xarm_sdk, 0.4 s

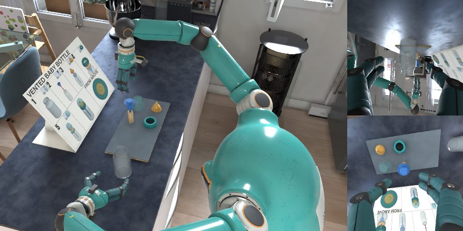R 554 -199 225, 0 1 -100, 0 100 1, 58, tips 0 -38 145, 12 37 146, -12 37 146. L 470 149 88, -5 -92 -38, 100 -5 0, 90, tips 0 54 146, 12 -53 147, -12 -53 147. Base. Camera 106 693 995, 20 -70 -69, -95 -32 4
right.set_servo_cartesian([554.2, -198.6, 225.1, 179.7, 0.1, -179.9])
right.set_gripper_position(392)
right.move_thumb(0.0, -38.1, 145.3)
right.move_index(11.5, 37.1, 146.5)
right.move_middle(-11.5, 37.1, 146.5)
left.set_servo_cartesian([470.4, 148.7, 88.0, 180.0, 67.8, 87.1])
left.set_gripper_position(607)
left.move_thumb(0.0, 54.2, 145.6)
left.move_index(11.5, -52.9, 147.0)
left.move_middle(-11.5, -52.9, 147.0)
base.move(0.0, 0.0, 0.0)

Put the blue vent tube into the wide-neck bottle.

right.set_servo_cartesian([557.9, -203.2, 167.5, 179.7, 0.4, -180.0])
right.set_gripper_position(404)
right.move_thumb(0.0, -39.7, 145.5)
right.move_index(11.5, 38.2, 146.5)
right.move_middle(-11.5, 38.2, 146.5)
left.set_servo_cartesian([476.7, 131.6, 78.2, 179.3, 69.8, 89.0])
left.set_gripper_position(608)
left.move_thumb(0.0, 54.3, 145.5)
left.move_index(11.5, -53.2, 147.0)
left.move_middle(-11.5, -53.2, 147.0)
base.move(-0.1, 0.0, 0.0)
